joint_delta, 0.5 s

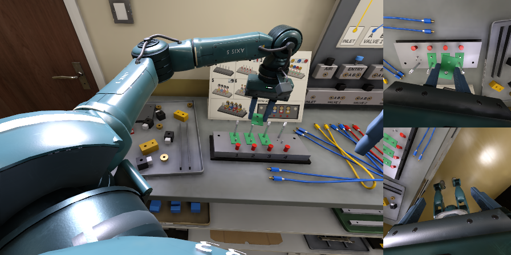R joints 126 25 -89 103 -55 98 -99, 349 -51 1206, 0 0 -100, 0 -100 0, 110. L joints 98 39 -88 84 -85 98 75, 522 210 1059, -1 0 -100, -48 87 1, 33. Torso joints 417. Base. Head 46 40. Camera 89 61 1354, 54 55 -64, 72 -70 0

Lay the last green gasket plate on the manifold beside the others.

R500499500499500500500500 L502275492156481498508467 E499500
